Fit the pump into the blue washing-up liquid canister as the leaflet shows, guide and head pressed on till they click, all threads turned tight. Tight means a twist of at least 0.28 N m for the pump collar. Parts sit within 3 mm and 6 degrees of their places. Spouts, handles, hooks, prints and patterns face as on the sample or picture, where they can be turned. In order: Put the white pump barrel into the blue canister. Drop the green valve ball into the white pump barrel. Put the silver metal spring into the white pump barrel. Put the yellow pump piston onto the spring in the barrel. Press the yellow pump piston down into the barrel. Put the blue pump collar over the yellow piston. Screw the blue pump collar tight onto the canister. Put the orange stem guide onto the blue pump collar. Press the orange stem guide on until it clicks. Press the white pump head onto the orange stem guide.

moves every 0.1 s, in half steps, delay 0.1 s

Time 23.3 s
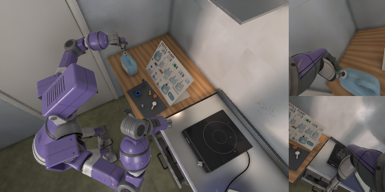C562 R501680300500600500592500539096t515488623i521606624m504606625r487607622e472686239 L446716466500600500486500401005t516464624i524445626m507444625r490459560e368682439

L500530502t500496499
L500522500
L500514500
L500508500
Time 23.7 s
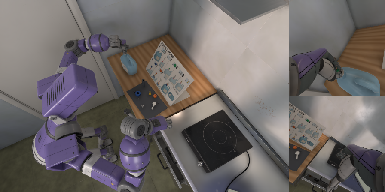C562 R501680300500600500592500539096t515488623i521606624m504606625r487607622e472686239 L446722466500600500486500401005t516464624i524445626m507444625r490459560e367684439

hold
hold
Lt500497499i500502499m500501500
Lt500499500i500501500m500501500
